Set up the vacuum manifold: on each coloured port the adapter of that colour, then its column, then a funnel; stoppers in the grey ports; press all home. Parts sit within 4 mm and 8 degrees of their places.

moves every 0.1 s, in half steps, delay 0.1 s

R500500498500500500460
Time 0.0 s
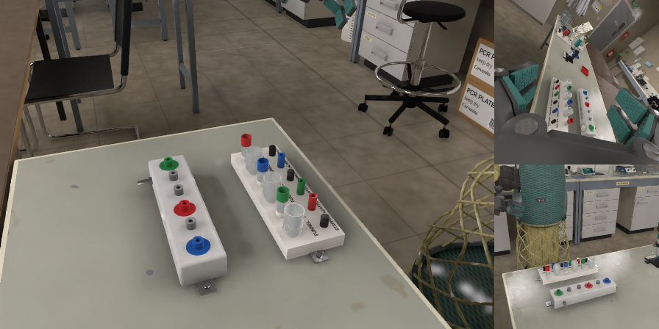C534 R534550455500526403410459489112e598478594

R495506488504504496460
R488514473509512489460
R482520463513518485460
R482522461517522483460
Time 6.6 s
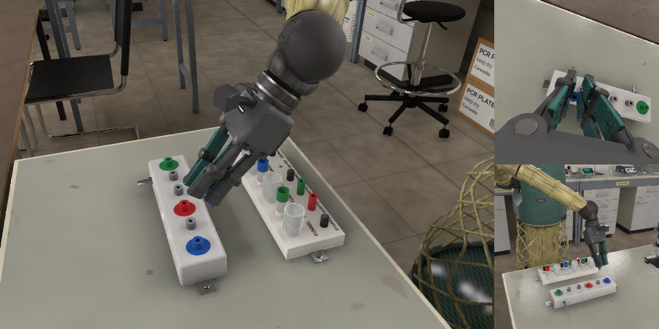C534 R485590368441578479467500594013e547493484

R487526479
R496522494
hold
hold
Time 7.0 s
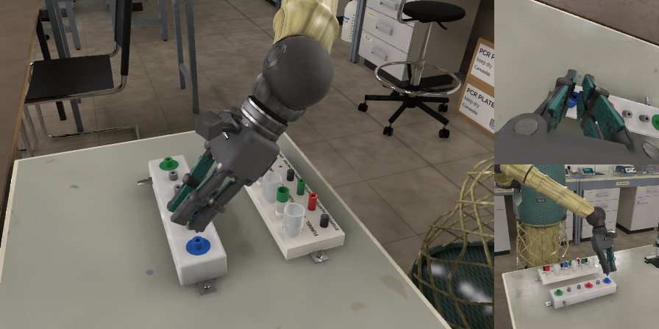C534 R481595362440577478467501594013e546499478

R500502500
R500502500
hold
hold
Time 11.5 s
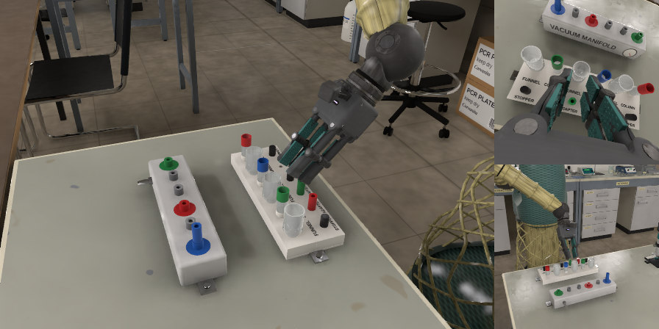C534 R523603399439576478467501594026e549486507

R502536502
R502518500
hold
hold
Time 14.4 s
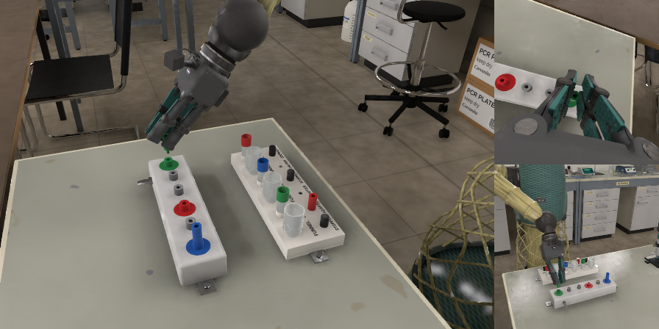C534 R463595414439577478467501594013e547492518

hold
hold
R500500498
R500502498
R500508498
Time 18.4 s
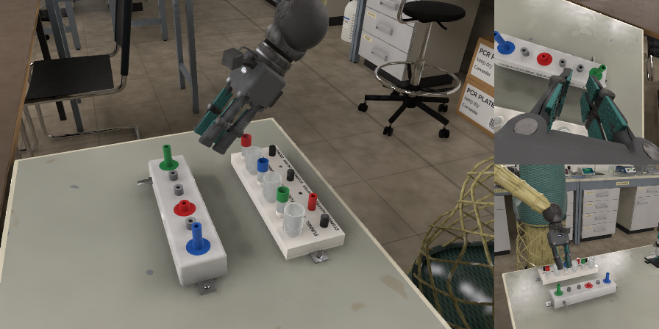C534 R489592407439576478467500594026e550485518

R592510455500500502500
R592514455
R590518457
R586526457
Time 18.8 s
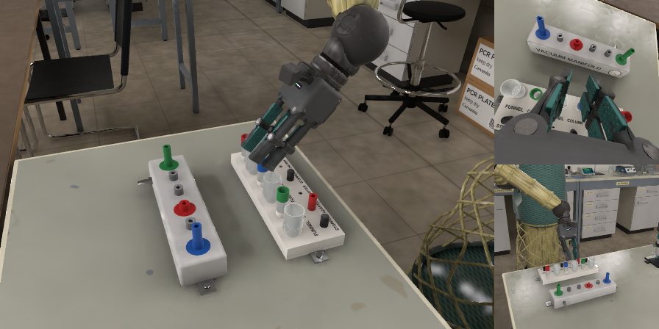C534 R509594397438575478467500594026e550484509

R578534460500500500500
R553546473
R525552489
R510546497
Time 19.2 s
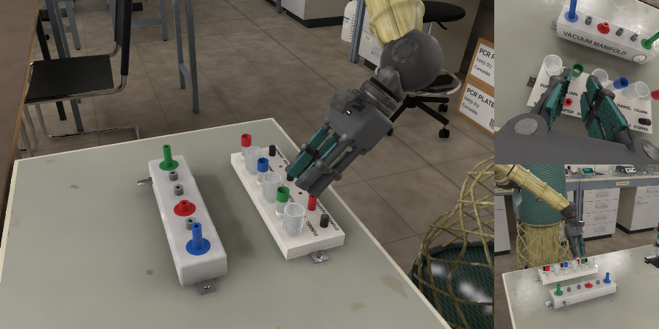C534 R526602389438575479467500595026e548488497

R502534500
R500516498
hold
R500500500
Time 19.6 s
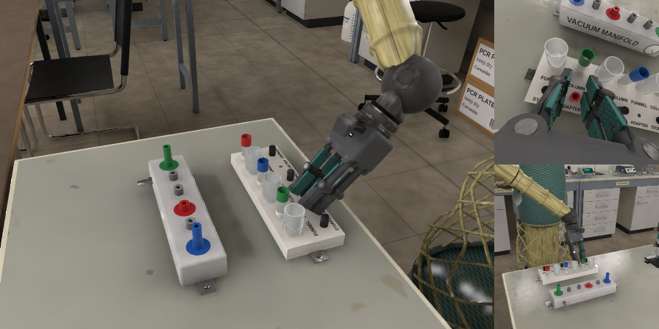C534 R527610389438575479467500595026e546493495

hold
R500500500500500500474
hold
hold
hold
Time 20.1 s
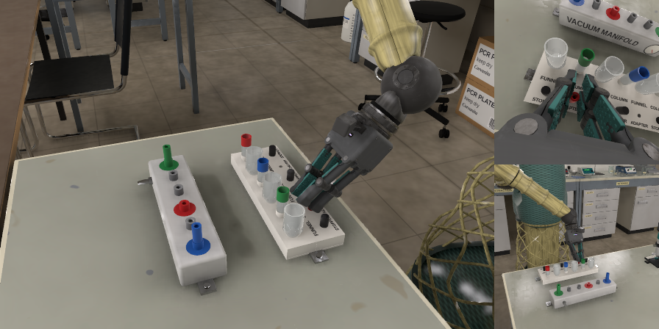C534 R527610389438575479467500595013e546493495

R500496500
R500482500
R498462500e512468505
R486442497
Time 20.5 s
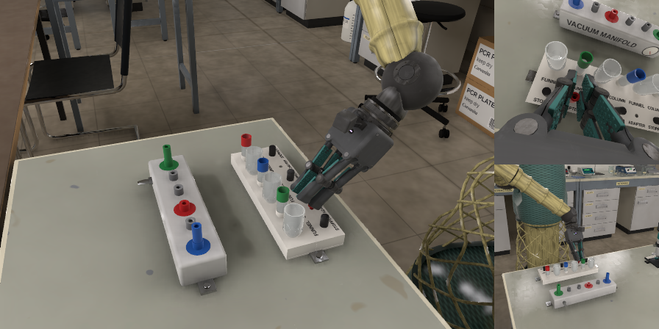C534 R527607389438575479467500595012e546492495

R468432494
R440438493
R419450490
R409466487
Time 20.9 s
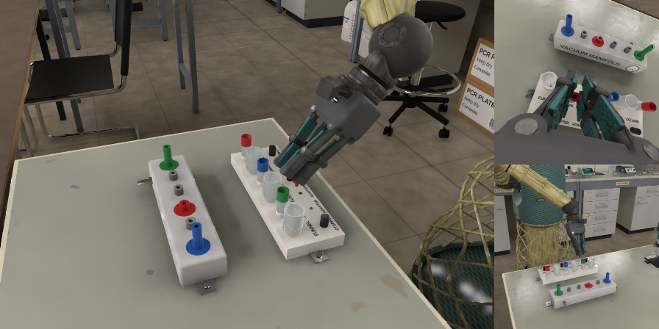C534 R517593388438576479467500595012e550483499

R405478487
R401490488
R401498488
R405506489
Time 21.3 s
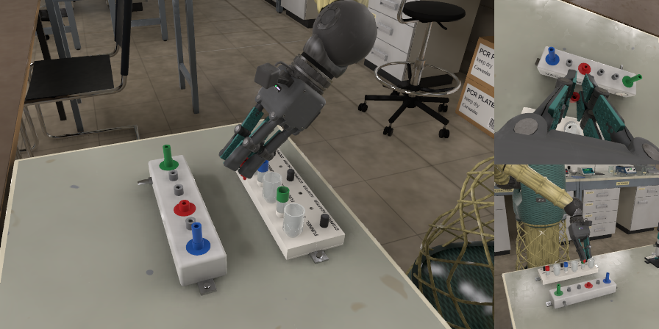C534 R495589385438576479467500595012e549484499

R411512489
R425518490
R444524493
R468526496
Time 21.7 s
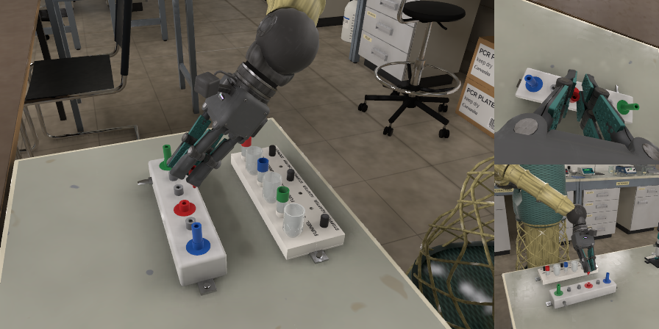C534 R477592382438576479467500595012e547491496

R488526499
R498516498
hold
R502502500
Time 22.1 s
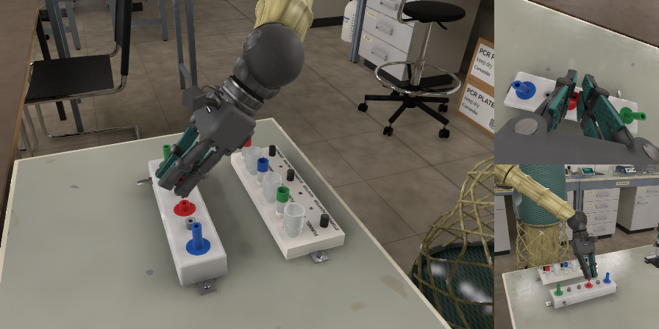C534 R474596382438575478467500595012e545496494

hold
R502502500
R502506500
R502512500
R502514500
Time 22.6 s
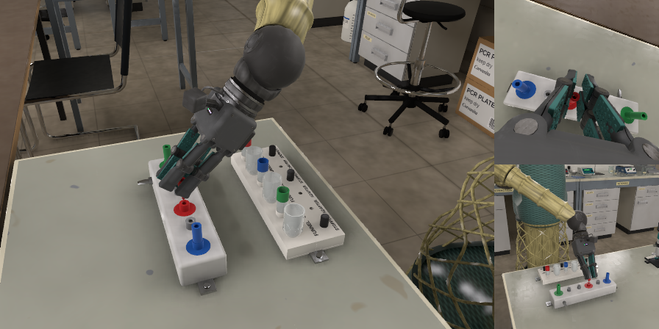C534 R474597382438575478467500595012e545496494

R500514500
R500518500
R500524500
R500524498
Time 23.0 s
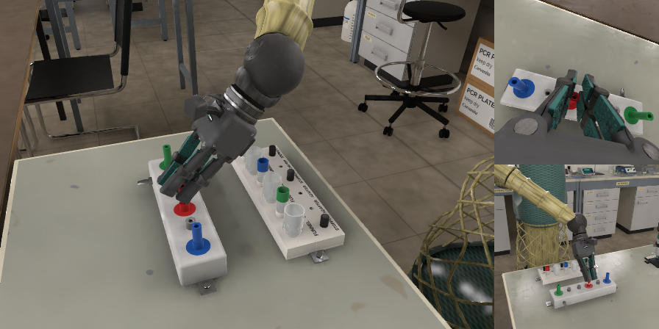C534 R474599382438575478467500595012e544498493

hold
hold
R498526500
R498532498
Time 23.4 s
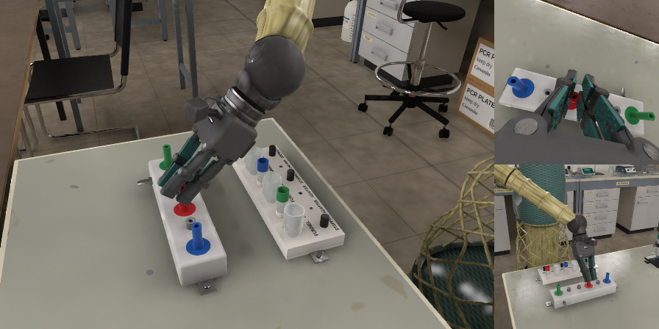C534 R474600382437575478467500595012e544499493

R496538498
R496538498
R496540498
R496538498
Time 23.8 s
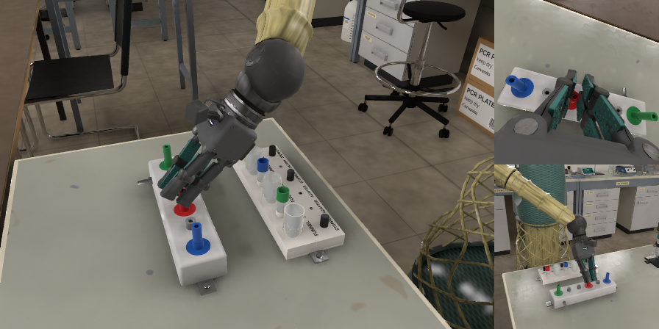C534 R474601382437575478467500595012e544500493

R498526498
R500512498
R500502500
R502496500
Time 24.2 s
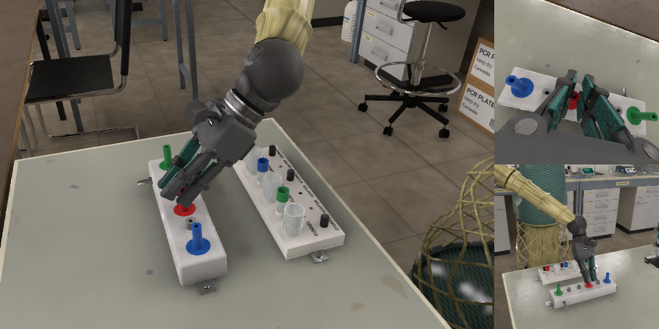C534 R474601382438575478467500595012e544499493

hold
hold
R502498498502500500513
hold
R502500500
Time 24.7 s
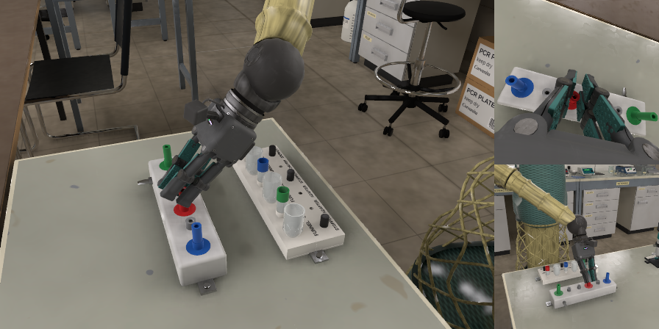C534 R474601382438575479467500595017e544499493

R502500502
R510486505
R523470511
R537456522
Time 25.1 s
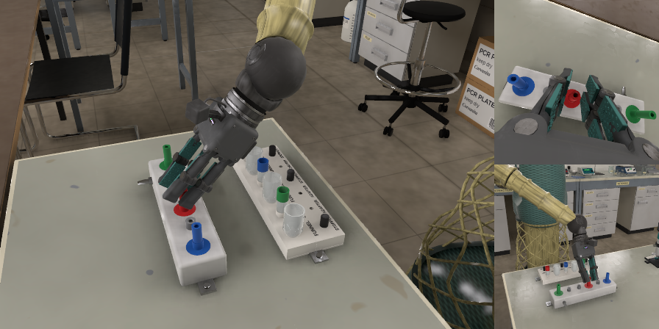C534 R475600382438576479467499595026e545498494

R546454535
R547464557
R546476576
R543486588498500500500e521466581
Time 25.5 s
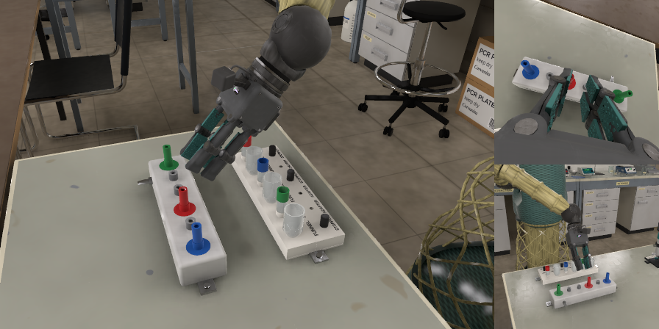C534 R484591390438575479467499594026e548488503

R539494590e521474583
R537504590500500500500
R535510590
R533522586
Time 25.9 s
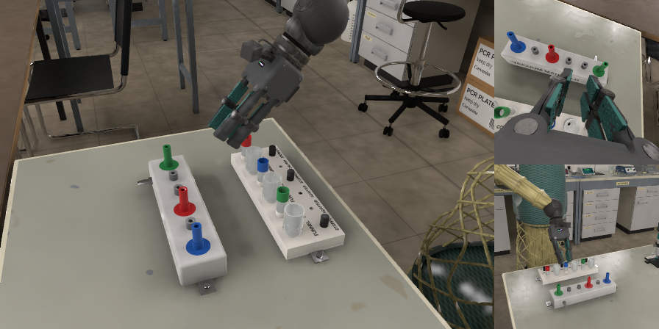C534 R493589410437574478467500594026e552483522

R526532575
R517544547
R507552520
R502546504
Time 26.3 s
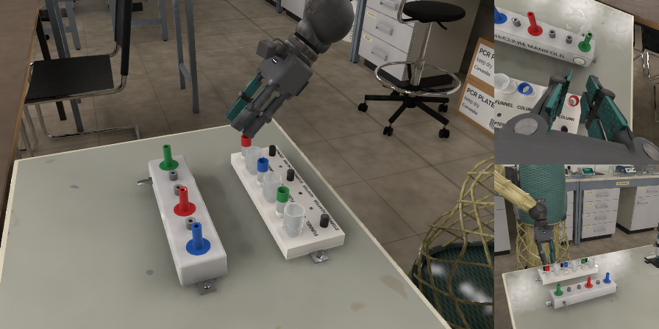C534 R499596426437575478467500594026e554486536

R500532500
R500516500
R500504500500500502500
hold
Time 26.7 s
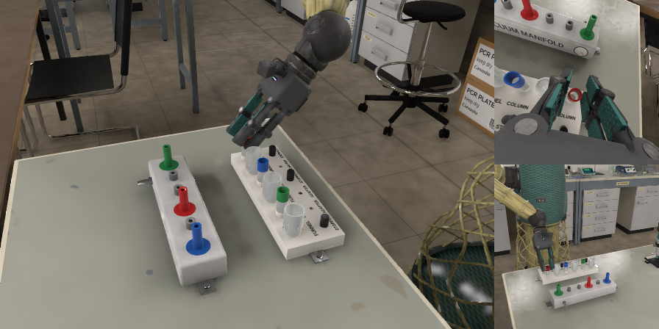C534 R499603426437575478467500594026e551491536

hold
R500500500500500500474
hold
hold
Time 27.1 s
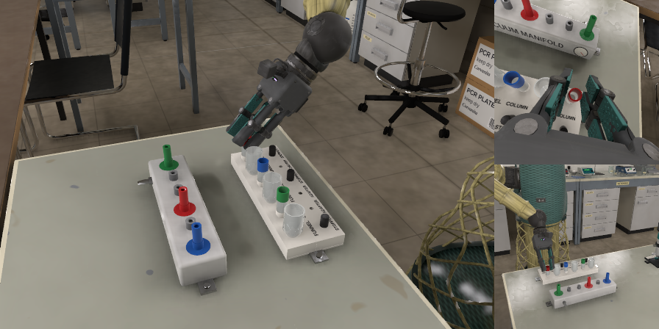C534 R499603426437574478467500594022e551492536

hold
R502496498
R500480498
R496460492
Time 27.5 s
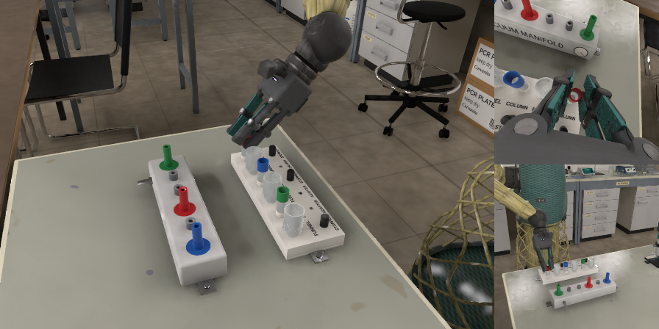C534 R499603426437574478467500594018e551491536

R482450467
R469448442
R458452424
R453456416
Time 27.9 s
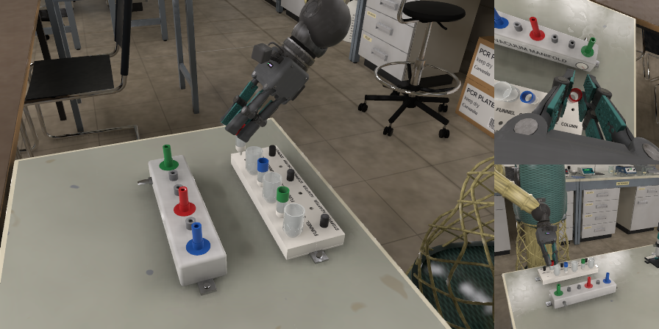C534 R495593419437574478467500594018e553485530

R453460414
R451464413
R453468412
R455472416
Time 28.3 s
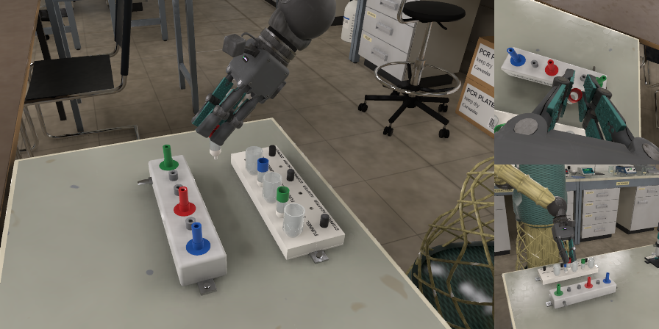C534 R485584401437575478467500595018e551482513

R460482428
R467492442
R478510463
R489522485
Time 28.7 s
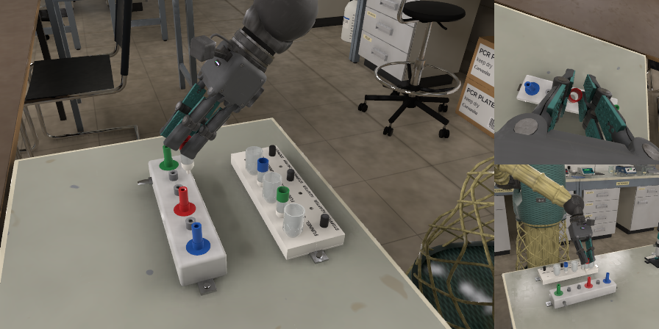C534 R476580384437575478467500595018e549485498

R498516496
R500504500500500500500
hold
hold
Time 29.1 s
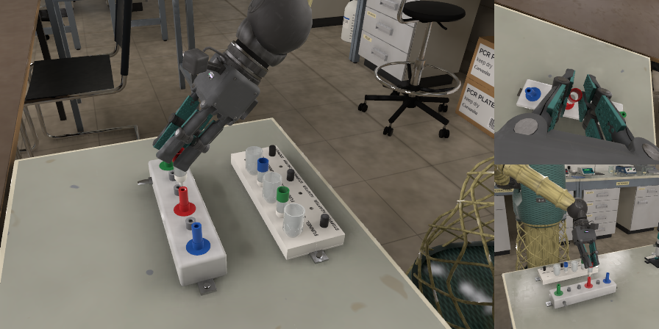C534 R474583382437574478467500594018e548487496

R502506502
R502512502
R500514500
R500514500
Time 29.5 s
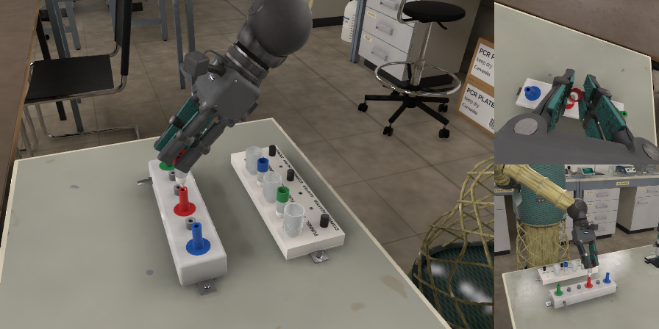C534 R475584382437574478467500594018e548488496

R502514500
R502512500
R500508498
hold
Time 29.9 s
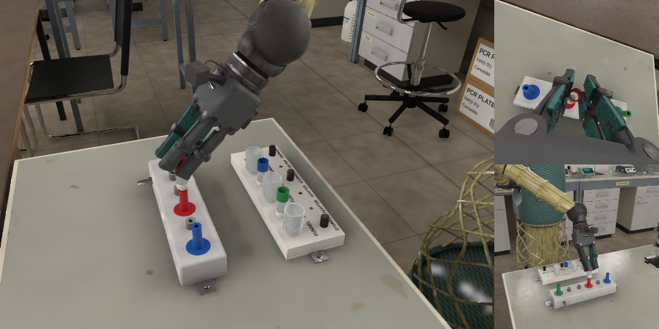C534 R475587382437574478467500594018e547490495

hold
R498512500
R498520498
R496528498
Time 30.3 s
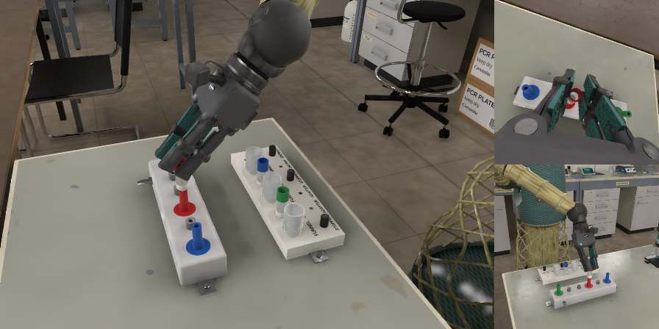C534 R475587382437574478467500594018e547490495

R496532498
R496532498
hold
R496520498
R498510498
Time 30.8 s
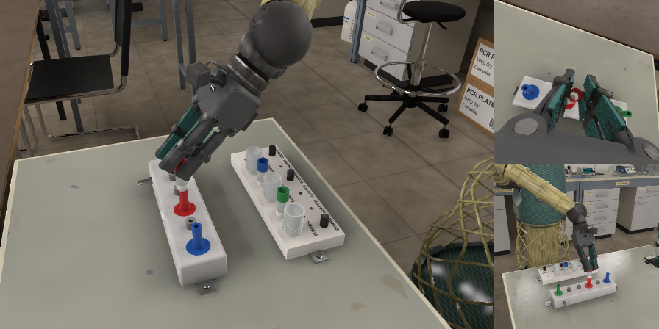C534 R475587382436574478467500595018e547490495

R500502498
R500498498
R500496498
hold
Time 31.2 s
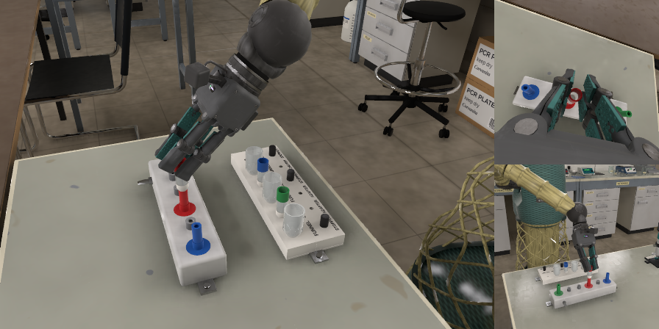C534 R475587382437574478467500594018e547490495

hold
R500498500500500500510
R502500500500500500507
hold
